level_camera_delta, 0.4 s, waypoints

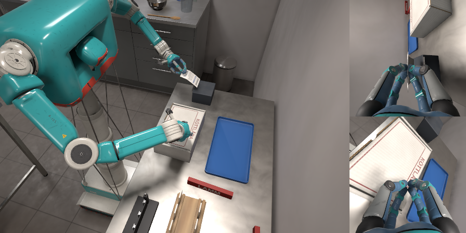R 43 774 636, 26 74 62, 91 2 -41, 6, tips 0 -10 123, 9 0 123, 0 10 123, -10 0 123. L 48 761 1042, 58 25 -78, -74 57 -37, 0, tips 0 7 123, 6 0 124, 0 -7 123, -6 0 124. Base. Camera 915, 0 73 68, 100 0 0

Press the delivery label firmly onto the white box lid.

R500500500500500500499t500500500i500500500m500500500r500500500 L476481413504502514499t500490494i484500491m499511494r516500491 B500500500
